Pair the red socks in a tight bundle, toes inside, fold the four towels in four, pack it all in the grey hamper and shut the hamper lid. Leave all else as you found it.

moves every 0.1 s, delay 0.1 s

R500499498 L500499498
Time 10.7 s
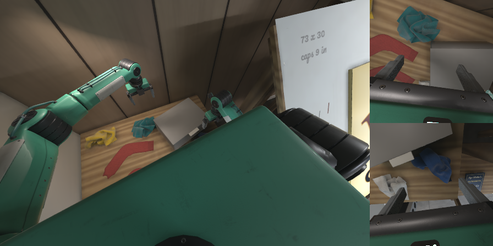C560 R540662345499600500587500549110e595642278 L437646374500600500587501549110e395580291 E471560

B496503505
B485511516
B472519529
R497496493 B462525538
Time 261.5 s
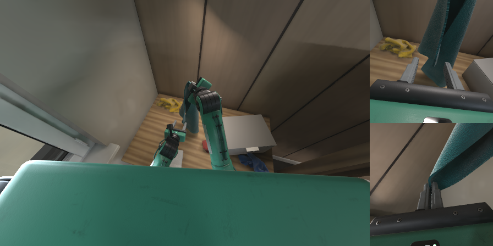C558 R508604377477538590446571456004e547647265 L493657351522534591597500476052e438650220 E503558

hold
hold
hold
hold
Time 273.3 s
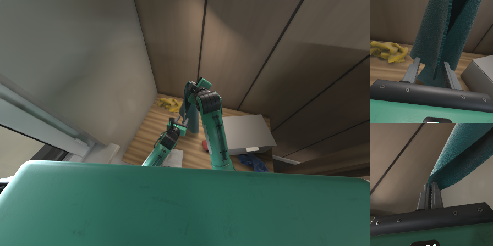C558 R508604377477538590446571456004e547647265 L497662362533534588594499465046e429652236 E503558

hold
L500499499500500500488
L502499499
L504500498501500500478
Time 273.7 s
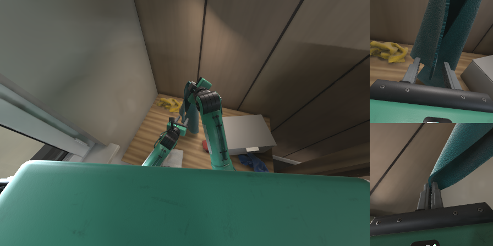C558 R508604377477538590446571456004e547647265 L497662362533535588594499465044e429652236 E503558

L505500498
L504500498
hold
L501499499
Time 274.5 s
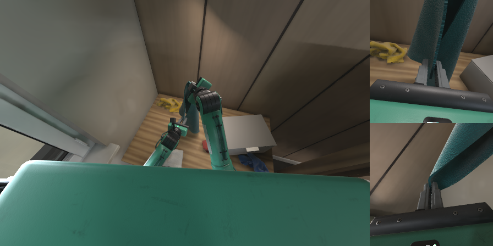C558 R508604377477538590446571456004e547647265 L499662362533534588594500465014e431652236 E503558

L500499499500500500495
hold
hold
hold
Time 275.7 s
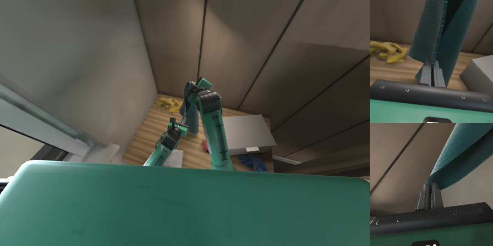C558 R508604377477538590446571456004e547647265 L499662362533534588594500465003e431652236 E503558

R502499498500499500500 L498498499499497507500
R503499497499498499500 L495497499498494513500
R504499497499498498500 L493496499497493516500
R505499497499498498500 L492496500497493516500
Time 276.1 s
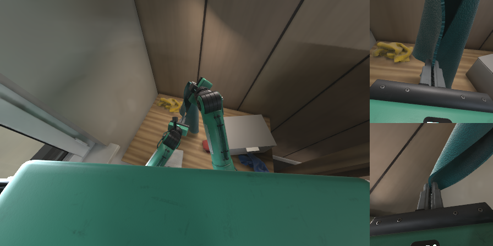C558 R509604376476539589447571454004e548647266 L497662362525539589595510469003e434652236 E503558

R505500496498498498500 L490495500497493517500
R505499495498498498500 L489494501498493517500
R505499495499497498500 L489493501498493516500
R505500495499497498500 L489492501497493516500
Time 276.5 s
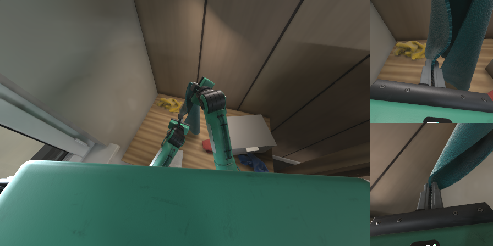C558 R510604375474542587451572451004e550647267 L493660363506546588592531477003e441653236 E503558

R506500495498498498500 L488491501497493516500e513499510
R506500495498498498500 L487491501497493516500e511499512
R506500494498497498500 L486491502496494516500
R507501494498497498500 L485490502495496516500
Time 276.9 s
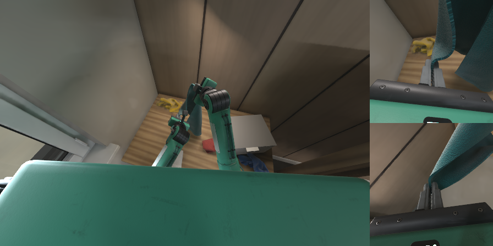C558 R513605374472545585455572448004e553647268 L488657364487550586585550484003e446652240 E503558

R509503493498497497500 L483488502493497516500
R509504492498496497500 L481485503492498516500
R509506491497496497500 L480484503491498516500
R509507491497496497500e516501500 L481483504492499515500
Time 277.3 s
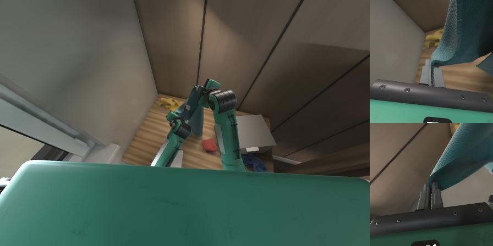C558 R516606371470548582460572443004e557648268 L481652365473554580572566480003e449652246 E503558

R508508491497496496500 L482481504492502513500
R507509491497496496500 L482480504492506511500
R506510490497496497500 L482478504492510507500
R505511490497496497500 L481477504492513505500
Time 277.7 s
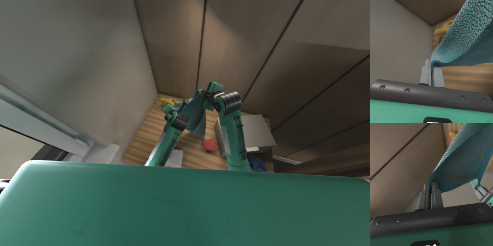C558 R520610368468553578467571438004e563648267 L473644367467558575559575468003e447652254 E503558

R505512490497496496500 L483476504492515503500
R504511491497496496500 L485478504492515503500
R502510492497496497500 L488480504494516502500
R500508493498496497500 L490482503495517500500
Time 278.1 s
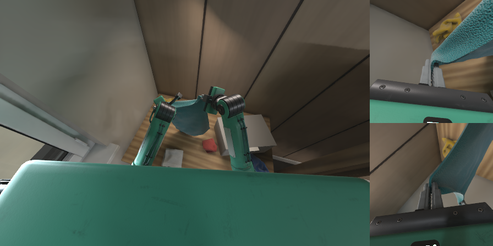C558 R522615364466558574474570433004e568649264 L467635369479565573547572449003e440651261 E503558

R499507494498497497500 L491484502497517499500
R499507494498497497500 L492485501498517498500
R499506494498498498500e507499500 L493486501499517497500
R499506494498498498500 L494486501498517497500
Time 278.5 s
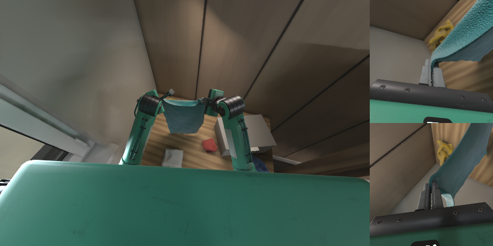C558 R522618362465562571480569430004e570649263 L463629371499568573534569436003e430649266 E503558

R499505495498497498500 L495487500498518497500
R499505496498497498500 L495488500499518497500
R499503496498497498500 L496490500499517497500
R499502496498498498500 L498492500499516498500
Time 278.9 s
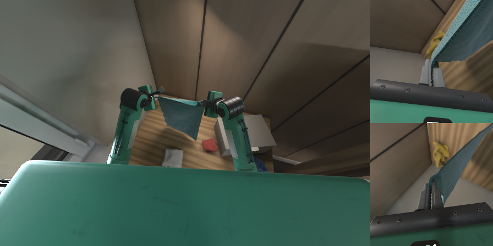C558 R521621361465564568484567428004e572649263 L461624371520569569520566428003e420647270 E503558

R500501497499499498500 L499495499499511499500
hold
hold
hold
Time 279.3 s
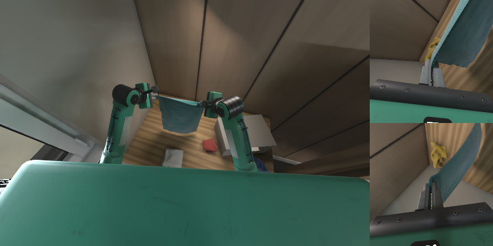C558 R521622360465566566487567427004e573648263 L461623371530570565512565425003e415645272 E503558

hold
hold
L500499499
hold
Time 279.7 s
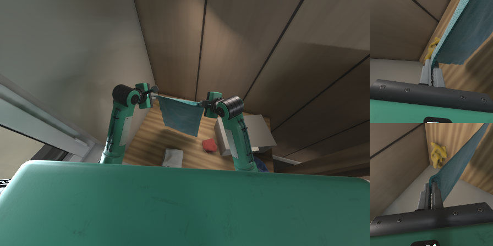C558 R521621360465566566487567427004e573648264 L461623371529570565512565425003e414645272 E503558

hold
hold
hold
hold
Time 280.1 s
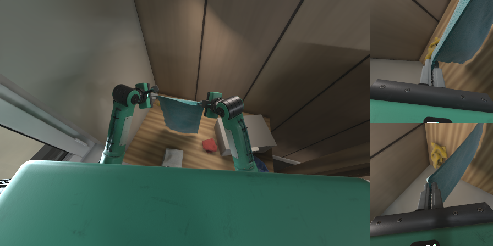C558 R521621360465566566487567427004e573648264 L461623371529570565512565425003e414645272 E503558

hold
hold
hold
hold
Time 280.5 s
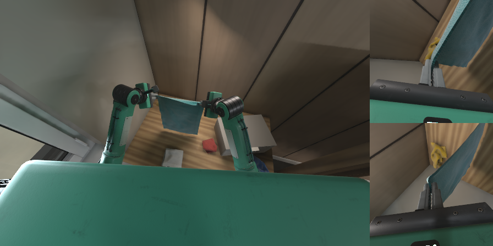C558 R521621360465566566487567427004e573648264 L461623371529570565512565425003e415645272 E503558

hold
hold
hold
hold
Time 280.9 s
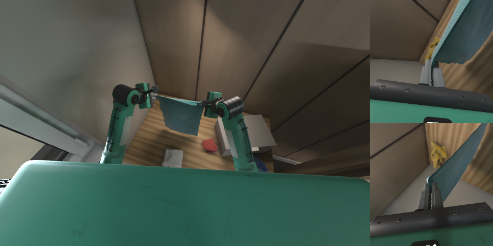C558 R521621360465566566487567427004e573648264 L461623371529570565512565425003e414645272 E503558

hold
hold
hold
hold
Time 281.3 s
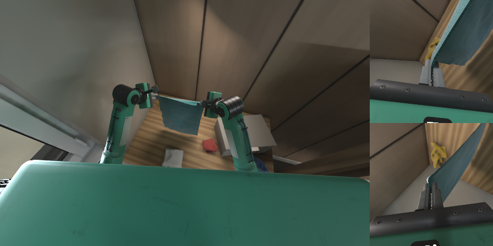C558 R521621360465566566487567427004e573648264 L461623371529570565512565425003e414645272 E503558

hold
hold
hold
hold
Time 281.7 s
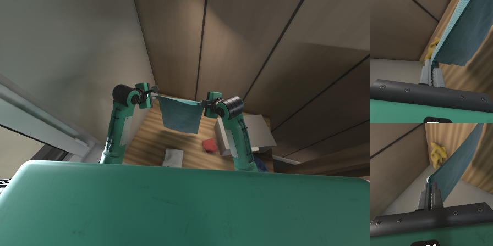C558 R521621360465566566487567427004e573648264 L461623371529570565512565425003e414645272 E503558

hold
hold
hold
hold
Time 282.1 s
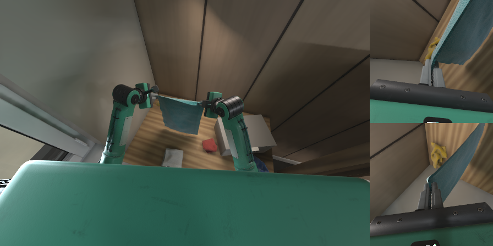C558 R521621360465566566487567427004e573648264 L461623371529570565512565425003e414645272 E503558

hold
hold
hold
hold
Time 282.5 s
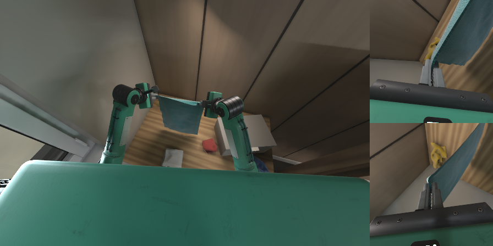C558 R521621360465566566487567427004e573648264 L461623371529570565512565425003e414645272 E503558

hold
R498499486499500500500 L498499486499501501500
R496499473498501500500 L495499473497502502500e495503488
R494498466497501499500 L494499466497502502500
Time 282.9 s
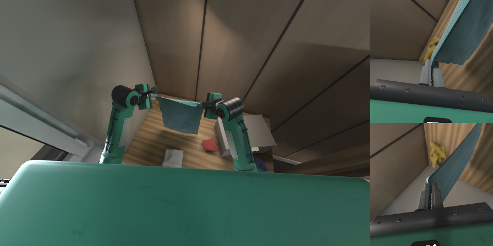C558 R520622357465567566487566426004e572649262 L460623368529571564511564424003e414645271 E503558

R494498468497501499500 L494499468497502502500
R496499473497501499500 L495499473497502503500
R496500477497501499500e498502492 L496500477496502503500
R497500480496501500500e498501494 L497500480496502502500
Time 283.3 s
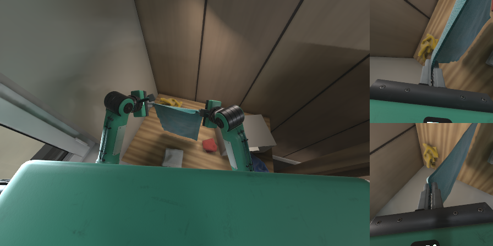C558 R518621346467570564486563424004e571651257 L458623357529574561507562422003e411646265 E503558

R497500481496501500500e497501495 L497500481496502502500
R498499483497501499500e495501496 L497499483496502503500
R498499485497501499500e495501498 L497499485497502503500
R499499489497500499500e495501501 L498499489497502502500
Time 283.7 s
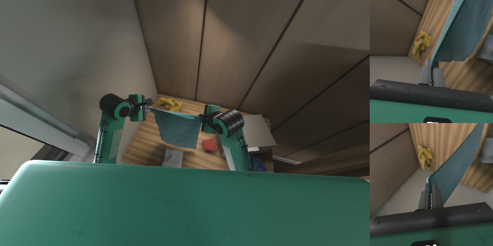C558 R517621338468573561486560421004e569651254 L457623349528578556503557418003e408646263 E503558

R499500492497501499500e496500502 L499500492496502502500
R500501495496501500500e496500504 L500501495496502503500
R501503497495501500500 L500504497495502503500
R501510499494500500500 L501510499495501502500
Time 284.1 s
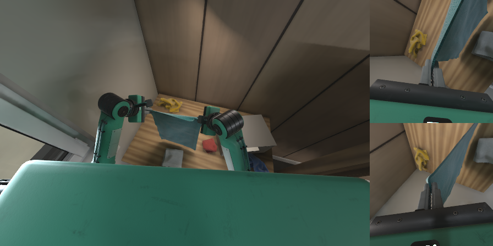C558 R516622336469576557485556418004e568651254 L456624347527582551499553415003e407645264 E503558

R501517501494500501500 L501516502494500501500
R502520504495500501500 L501519505494500501500
R503518508496500501500 L502517508495500501500e505501503
R504517514496500501500 L504516514496500501500e507501507
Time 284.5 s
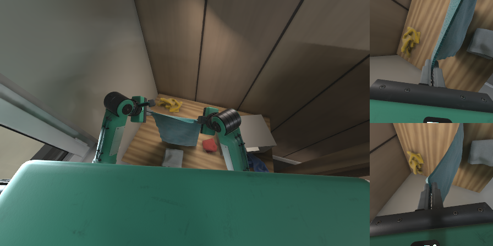C558 R517629337468580551485549414004e567651253 L456630348526586544498546411003e407645265 E503558

R505517518496500501500 L505516519497500501500e507500511
R506516522497500500500 L505516523497500501500e506498514
R506516524497500500500 L505516524496500500500e507497516
R505517524496500501500 L505516524496500500500e508497517
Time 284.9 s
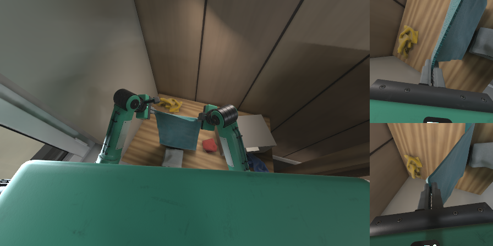C558 R518636346468582547485544412004e567651255 L458638357525588540497542409003e409645269 E503558

R505518523496500501500 L505517523496500501500e508497517
R506518523497500501500 L504517523497500501500e508496517
R506518523497501500500 L505518523496500501500
R506519523496501500500 L505519523496500501500
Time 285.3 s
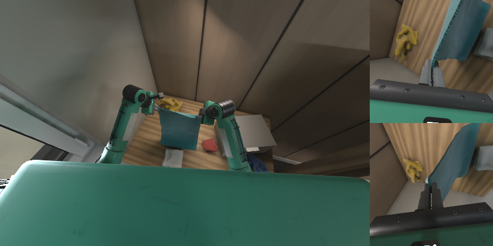C558 R520644356466584542484539409004e567650260 L460645367524591535497536407003e413643275 E503558

R505520523496500501500 L505519524496500501500
R506520523496500501500 L504519524496500501500
R506520523496500501500 L505519524496500501500
R506520523496500501500e502493520 L505519524496500501500
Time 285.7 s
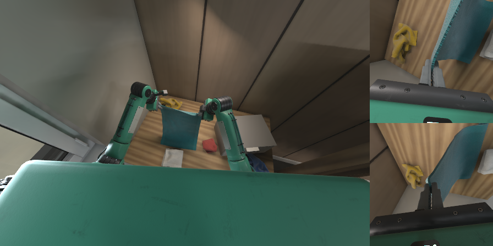C558 R522653366466586537483533407004e567648266 L462654377523593528496530405003e416641283 E503558

R505520523496500501500 L505519523496499501500
R506519522496500500500 L504518522496499501500
R505517522497500500500 L504517522497500501500
R505517521497500500500 L504516521497500500500
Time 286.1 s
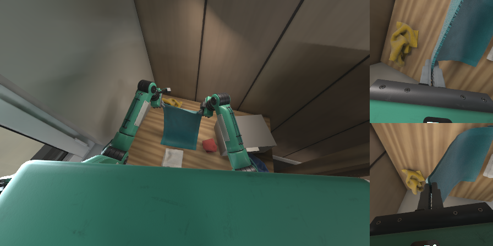C558 R524661376464588531483527405004e567646273 L463663387522595523496524403003e420638290 E503558

R505517520497500500500 L504516521497500500500
R505517520497501501500 L504516521497500501500
R505517520497501501500 L504516520497500501500
R505516520497500500500 L504515520498499501500
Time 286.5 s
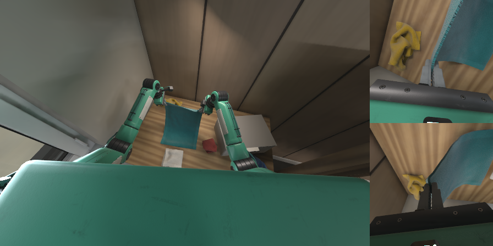C558 R525669385464589527482522404004e566642280 L465670396521596518496520402003e424634298 E503558

R505515519497500500500 L504515519498499501500
R505515518498500500500 L504514519497500501500
R504513517498500500500 L503513518497500500500
R503508511 L502507511
